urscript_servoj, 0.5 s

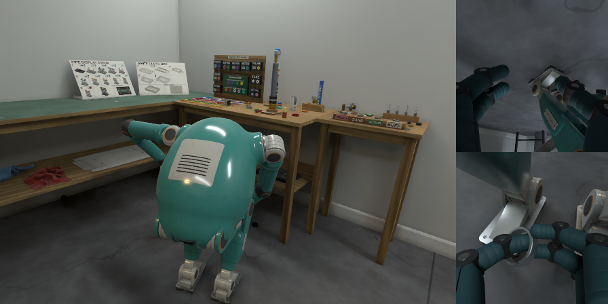R joints 80 10 -98 61 95 -83 -39, 113 -22 122, -83 -29 -48, -36 93 5, 0, tips 0 -8 128, 12 6 131, -12 1 128. L joints 15 99 -20 116 -79 54 -36, 271 383 271, -40 -28 -87, 58 -81 0, 54, tips 0 36 146, 12 -35 147, -12 -35 147. Torso joints 26. Base. Camera -993 -399 1074, 90 29 -32, 32 -95 3
servoj([1.3914, 0.1671, -1.7153, 1.0559, 1.6638, -1.4552, -0.6785]) # right
rq_move(255) # right
set_thumb([0.000, -0.008, 0.128]) # right
set_index([0.012, 0.006, 0.131]) # right
set_middle([-0.012, 0.001, 0.128]) # right
servoj([0.2693, 1.7272, -0.3524, 2.0300, -1.3709, 0.9367, -0.6283]) # left
rq_move(146) # left
set_thumb([0.000, 0.036, 0.146]) # left
set_index([0.012, -0.035, 0.147]) # left
set_middle([-0.012, -0.035, 0.147]) # left
set_torso([0.026])
set_base([0.000, 0.000, 0.0000])

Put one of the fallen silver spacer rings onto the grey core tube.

servoj([1.4784, 0.2862, -1.6494, 1.1641, 1.6837, -1.4209, -0.6369]) # right
set_thumb([0.000, -0.003, 0.125]) # right
set_index([0.012, -0.001, 0.127]) # right
set_middle([-0.012, 0.000, 0.127]) # right
rq_move(145) # left
set_thumb([0.000, 0.037, 0.146]) # left
set_index([0.012, -0.034, 0.147]) # left
